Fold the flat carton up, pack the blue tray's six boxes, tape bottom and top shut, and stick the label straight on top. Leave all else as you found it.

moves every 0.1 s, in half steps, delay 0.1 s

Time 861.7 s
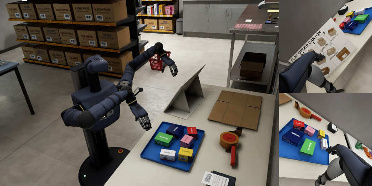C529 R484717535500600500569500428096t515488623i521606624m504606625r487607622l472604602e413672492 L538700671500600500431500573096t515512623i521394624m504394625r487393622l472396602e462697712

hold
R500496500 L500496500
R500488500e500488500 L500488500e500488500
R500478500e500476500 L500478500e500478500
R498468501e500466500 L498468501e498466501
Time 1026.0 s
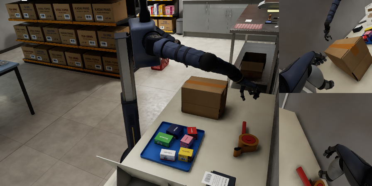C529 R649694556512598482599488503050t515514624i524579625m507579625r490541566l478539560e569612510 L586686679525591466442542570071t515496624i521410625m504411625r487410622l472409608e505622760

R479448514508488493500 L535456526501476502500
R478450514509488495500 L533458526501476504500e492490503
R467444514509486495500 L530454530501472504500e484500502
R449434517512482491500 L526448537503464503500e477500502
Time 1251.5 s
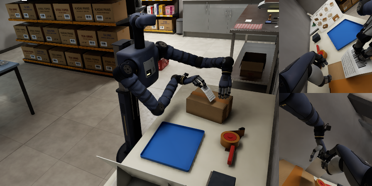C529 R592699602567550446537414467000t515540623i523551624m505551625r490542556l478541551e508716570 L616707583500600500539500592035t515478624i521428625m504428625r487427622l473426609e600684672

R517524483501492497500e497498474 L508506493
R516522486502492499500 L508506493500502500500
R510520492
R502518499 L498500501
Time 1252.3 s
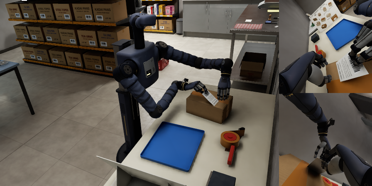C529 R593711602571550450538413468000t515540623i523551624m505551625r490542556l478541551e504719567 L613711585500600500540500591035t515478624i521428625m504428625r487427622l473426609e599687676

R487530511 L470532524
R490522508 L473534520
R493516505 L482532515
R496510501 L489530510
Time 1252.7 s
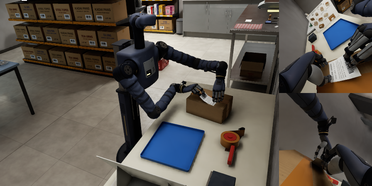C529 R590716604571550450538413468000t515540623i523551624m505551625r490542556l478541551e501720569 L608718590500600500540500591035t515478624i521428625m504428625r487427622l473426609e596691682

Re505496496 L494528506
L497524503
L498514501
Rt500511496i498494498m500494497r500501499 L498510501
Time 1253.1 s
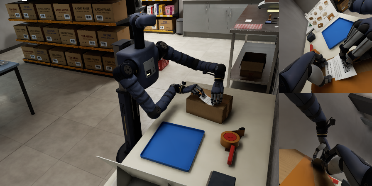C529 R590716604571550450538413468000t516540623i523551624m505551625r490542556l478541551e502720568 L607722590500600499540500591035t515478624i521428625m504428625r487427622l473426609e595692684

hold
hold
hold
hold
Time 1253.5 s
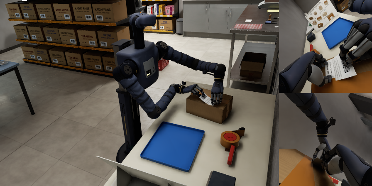C529 R590716604571550450538413468000t515540623i523551625m506551624r490543556l478541551e502720568 L607722590500600499540500591035t515478624i521428625m504428625r487427622l473426609e595692684

R500498500 Lt501500500
R498496501 Li499500500
hold
hold
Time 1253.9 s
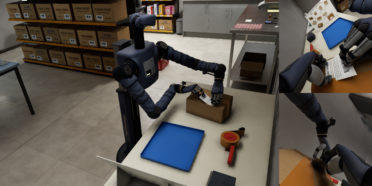C529 R590716604570550450538414468000t515540623i523551625m506551625r490543556l478541551e502720568 L607722590500600500541500591035t515479624i521428625m504428625r487427622l473426609e595692684

Rt500509497i499495498m500496498
Rt500503499i500498499m500498499
Rt500499500i500501500m500501500
Rt500498500i500502500m500502500 Lt501499501
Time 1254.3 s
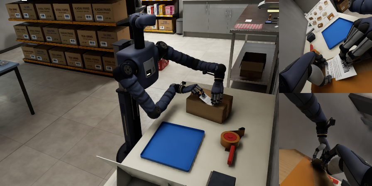C529 R590716604570550450538414468000t515539624i523551625m506551625r490543556l478541551e502720568 L607722590500600499541500591035t515479624i520428625m504428625r487427622l473426609e595692684

R500500500t500497500i500504500m500504500 Li501500501
Rt500496500i500505500m500505500
Rt500492500i500509500m500509500r500500503l500499502
Rt500491500i501508500m500508500r500499503l501498505 Li500499500
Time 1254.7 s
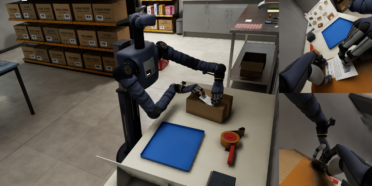C529 R590716604571550450538413468006t515534624i523556625m506556625r490543556l478541551e502720568 L607721590500600499540500591035t515478625i521429626m504428625r487427622l473426609e595692684

Rt499492500i501506501r500498507l500499504
Rt499495500m500502501r500499504
Rr500500504l500500502 Lt501499499
Rr500500502 Li500499499
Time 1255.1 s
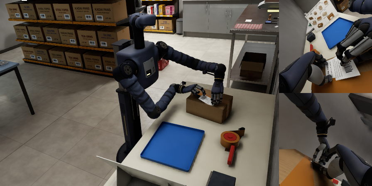C529 R590716604571550450538413468023t515525624i524563626m506563625r490541563l478540556e502720568 L607722590500600500540500591035t515478625i521428626m504428625r487427622l473426609e595692684

Rt500501500r500500502l501500502
Rr500500502
Rt500502501l500500502
R498500501t500502501l500500501 Lt500497500m500501500
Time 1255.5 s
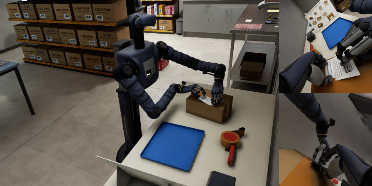C529 R590716604571550450538413468022t515526624i524563626m506563625r490541565l478540558e502720568 L607722590500600500541500591036t515478624i521428625m504428625r487427622l473426609e595692684

R490500508t500502500r500499501 Lt501493499i500503500m500502500
R482500515t500502500l501499501e482512515 Lt501488498i500505499m500503499
R476500522t499502499e472520523 Lm500503499
R472498523e475518520 Lt499494499i500502500m500501500
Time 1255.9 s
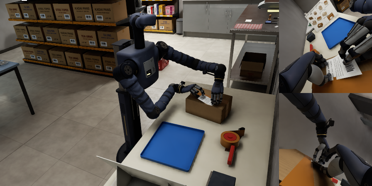C529 R587716606570550450538414468021t515527625i524563626m506563625r490540566l479539560e499722571 L607722590500600500541500591023t517469623i521432624m504431624r487427622l473426609e595692684

R468496516t500502499 Lt498501501
R467494508 Lt498505501i500498501m500498500
R462494490e466514489 Lt498512502i500495501m500497500
R464494477e454518485 Lt498512502i500494502m500497501
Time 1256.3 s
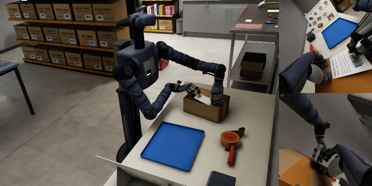C529 R580715607571550450538414468019t515529624i524563626m506563625r490540566l479539560e494725571 L607722591500600499541501591024t516470623i521432624m504430624r487427622l473426609e595692684

R477496478t500499500e466514489 Lt498512502i500494502
Lt499511501i500495501
Lt499509501i500495501
Li500495501
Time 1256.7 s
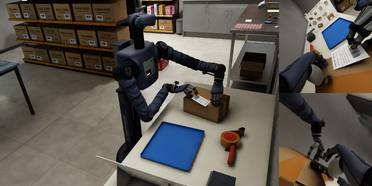C529 R577715604571550450538414468019t515529624i524563626m506563625r490540566l479539560e489727570 L607722590500600499541501591036t515479624i521429625m504428625r487427622l473426609e595692684

Li500495501
Li500495500
R502502499 Lt500503501
Rt500499501
R503502501 Lt500501500i500499500m500501500
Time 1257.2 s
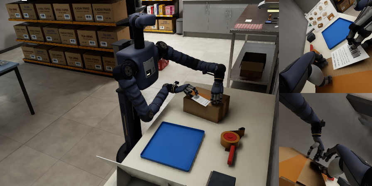C529 R577715604571550450538413468020t515528624i524563626m506563625r490540566l479539560e490727570 L607722590500600499541500591040t515481625i521425626m504428626r487427622l473426609e595692684

Lt500494499i500505499m500502499
Lt501489498i500508499m500503499
Lt501486497i500509499m500503499
R502500499 L499496498i500506499
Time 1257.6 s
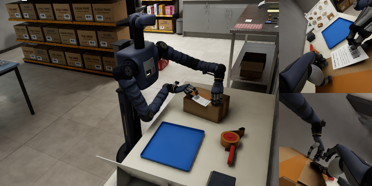C529 R577715605571550450538413468021t515527625i524563626m506563625r490540566l479539560e490727570 L607722591500600500540500591033t515478624i521430625m504430625r487427622l473426609e595692684

R503500501t500501499 L497474499t500494499i500502500m501500500
R510500509 L494462500500502500500t499509502i500495501m500497501
R520500525 L487468505500504500500
R516500522 L487484505
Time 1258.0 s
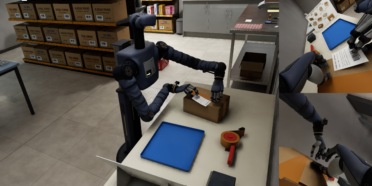C529 R579715606570550450538414468020t515528624i524563626m506563625r490540566l479539560e491726573 L606717591500600500542500591028t515473623i521430625m504429625r487427622l473426609e596690683

R508500510
hold
hold
R500500500 L497498499
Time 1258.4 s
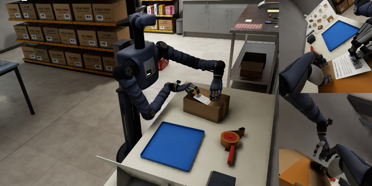C529 R581715608570550450538414468020t515528624i524563626m506563625r490540566l479539560e492726574 L605716591500600500542500591034t515477624i521428625m504428625r487427622l473426609e596690684

R503498503 L492498503500502500500
R507498508e511496502 L481498513
R508500510e517492500 L472500523
L470506524
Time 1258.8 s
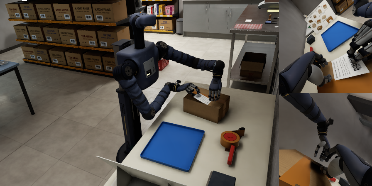C529 R582715609570550450538414467020t515528624i524563626m506563625r490540566l479539560e494725575 L602715593500600500543500590034t515477624i521428625m504428625r487427622l473426609e595691687

Rt500499501 L475516520
L483524512
L494526506
L498526501
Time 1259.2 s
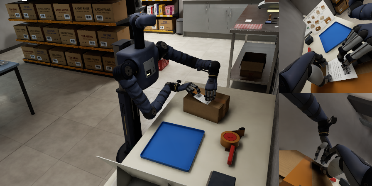C529 R582715610571550450538414468021t515527625i524563626m506563625r490540566l479539560e495725575 L597719597500600500543500590034t515477624i521428625m504428625r487427622l473426609e594692691

L498526501
L498516501
Rt501501499
Lt501501500
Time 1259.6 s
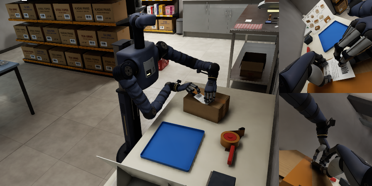C529 R582715610571550450538413468021t515527625i524563626m506563625r490540566l479539560e495725575 L597722597500600499543500590034t514478624i521428625m504429625r487427622l473426609e593693691

Rt500502500
R502500499501500502500t500502500
R505500496508500510500e511494496 Lt501501501m500499500
R509502495518500519500e521488493
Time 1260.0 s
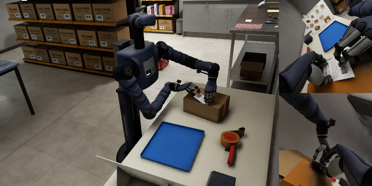C529 R582715610570550450539414467019t515529625i524563626m506563625r490540566l479539560e495725575 L597722597500600499543501590035t514478624i521428625m504429625r487427622l473426609e593693691

R508502493522500524500e516490498
R508502493522500524500e516492498
R507502495522500524500e522488496
R507502495522500526500e527484492
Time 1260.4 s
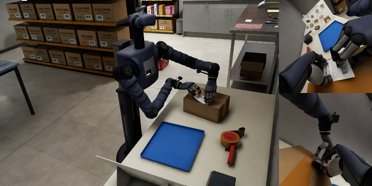C529 R583716609561567458551426456018t516530624i524563626m506563625r490540566l479539560e498723574 L597722597500600500543500590035t514478624i521428625m504428625r487427622l473426609e593693691

R505502496522500526500e527482492 Lt502502500
R503502497520500525500e527482492
R503502497520500525500e527480492
R504502499522500524500e525480493
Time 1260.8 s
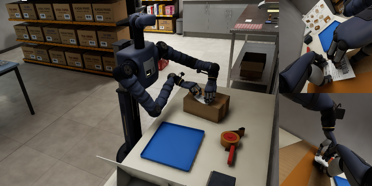C529 R583718608545585472565447445018t516530624i524563626m506563625r490540566l479539560e505718572 L597722596500600500543500590035t515478624i521429625m504428625r487427622l473426609e593693691

R504502499522500524500e525480493 Lt502501501
R504502499522500524500e523482492
R502502499 Li500499501
R500502500504500505500 Lt502502501
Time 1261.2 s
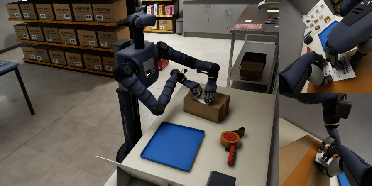C529 R583718609530594486572468439018t516530624i524563626m506563625r490540566l479539560e510715570 L597722597500600500543500590035t515478624i521428625m504428625r487427622l473426609e593693691

hold
hold
R497500503503500503500e506494498 Li500498500
R494502506505500507500e508492497 Lt502502500
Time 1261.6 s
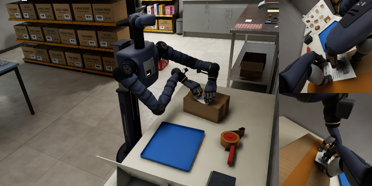C529 R583719609528595486573469438018t516530624i524563626m506563625r490540566l479539560e510715570 L597721596500600500543500590035t515478625i521429626m504428625r487427622l473426609e593693691

R492502507505500507500e508492497
R492504507505500507500e506494498
R495502504504500505500e504498499 Li500498500
Re503500501
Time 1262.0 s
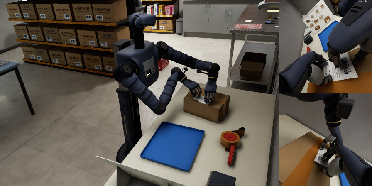C529 R581719611524596489574475438018t516530624i524563626m506563625r490540566l479539560e511713570 L597722597500600500543500590035t515478624i521429625m504428625r487427622l473426609e593693691

R500500500 Lt502503500
hold
R499498498499500498500
R486490486491500488500
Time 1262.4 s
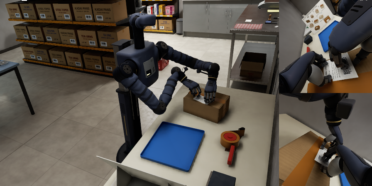C529 R580719611523597490574476437018t516530624i524563626m506563625r490540566l479539560e511713570 L597722596500600500543500590035t515478624i521428625m504428625r487427622l473426609e593693691

R471480468482500479500 Lt502502501
R465476449476500475500 L499504503t501499500i500501500m500501500
R464478436475500473500e468502435 L498496501t501494500i500503500m500502500
R466480429477500472500e443520442 L500488500t501491498i500505499m500503499
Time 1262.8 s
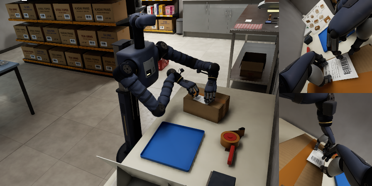C529 R575714602538590478569456442018t516530624i524563626m506563625r490540566l479539560e507714558 L597722597500600500543500590034t515478624i521428625m504428625r487427622l473426609e593693691

R466480425477500472500e419532453 L500480500t500502500i500499500m500499500
R464480419478500474500e403534454 L495480504
R466480412478498476500e391530452 L491486505
R468482405482496479500e393512439 L486492509
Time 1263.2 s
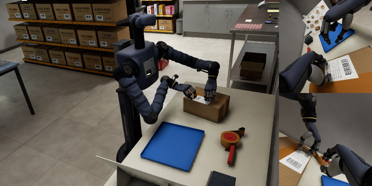C529 R568709585555575464558435451018t516530624i524563626m506563625r490540566l479539560e487720548 L597718597500600500543500590034t515477624i521429625m504428625r487427622l473426609e594692692

R470484400484496480500 L484496514
R471484398484494480500 L483498517
R473484397484494480500 L480500516
R471484398485494482500 L480500516
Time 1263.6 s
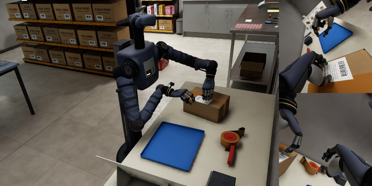C529 R563705563567561458549421462018t516530624i524563626m506563625r490540566l479539560e466713529 L593717600500600500543500590035t515478624i521428625m504428625r487427622l473426609e593692695

R472484406488494483500 L482500515
R483490442492496490500 L489510510
L498520505
R502500499 L503526501
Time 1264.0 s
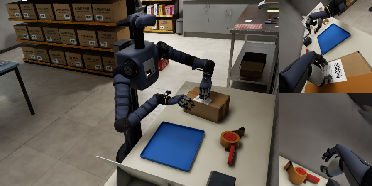C529 R558702547574552457542414470018t516530624i524563626m506563625r490540566l479539560e454704519 L590718603500600500543500590035t515478624i521428625m504428625r487427622l473426609e592692698

L503526501
hold
L498504501
L500488500
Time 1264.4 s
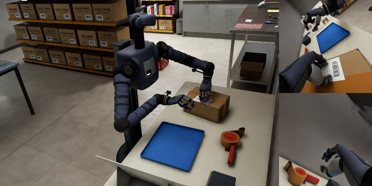C529 R558702548574552457542414470018t516530624i524563626m506563625r490540566l479539560e454704519 L590722603500600500543500590035t515478624i521429625m504428625r487427622l473426609e591693698

L497472503
L485472512
L472488523
L466496529
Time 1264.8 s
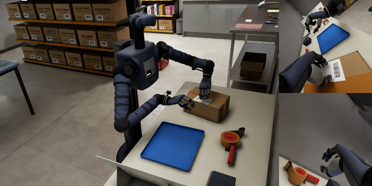C529 R559702547574552457542414470018t516530624i524563626m506563625r490540566l479539560e454704519 L588717604500600500543500590035t515478624i521428625m504428625r487427622l473426609e591691701

L470500528
L482510515
L493520505
L498526501
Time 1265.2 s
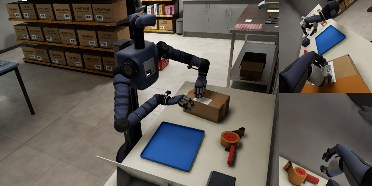C529 R558702548574552457542414470018t516530624i524563626m506563625r490540566l479539560e454704520 L583719609500600500543500590035t515478624i521428625m504428625r487427622l473426609e589691705

L500524500
L500514500
L500504500
L500484500
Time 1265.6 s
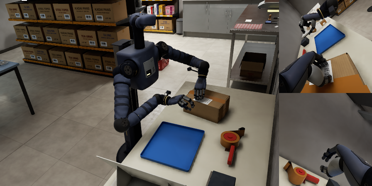C529 R558702548574552457542414470018t516530624i524563626m506563625r490540566l479539560e454704520 L583722609500600500543500590036t515479624i521429625m504428625r487427622l473426609e589692706

L501462504
R500500500 L506444521
L509440542
L510442552
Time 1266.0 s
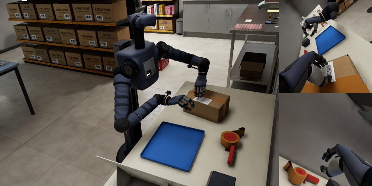C529 R559702547574552457542414470018t516530624i524563626m506563625r490540566l479539560e454704520 L584713612500600500543500590035t515478624i521428625m504428625r487427622l473426609e590687709

L510448550
L506468530
hold
hold
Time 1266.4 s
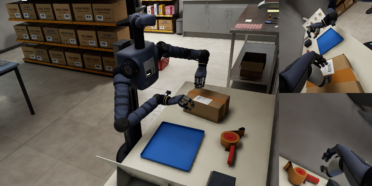C529 R558702548574552457542414470018t516530624i524563626m506563625r490540566l479539560e454704520 L585704620500600500543500590035t515478624i521428625m504428625r487427622l473426609e589681715

L500500500
L496500506500502500500
L474510535503508501500
L451522565504516505500
